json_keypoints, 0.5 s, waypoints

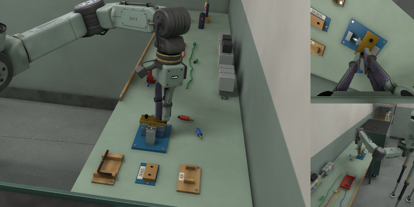R 696 6 74, 0 1 -100, -42 91 1, 8. Base. Camera 691 -896 543, -2 90 -44, 100 5 6
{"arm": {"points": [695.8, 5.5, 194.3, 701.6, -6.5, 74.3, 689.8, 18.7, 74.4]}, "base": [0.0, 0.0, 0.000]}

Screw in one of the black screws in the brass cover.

{"arm": {"points": [694.9, -1.7, 194.3, 686.8, -11.0, 74.2, 703.7, 8.0, 74.3]}, "base": [-0.3, -0.1, 0.000]}
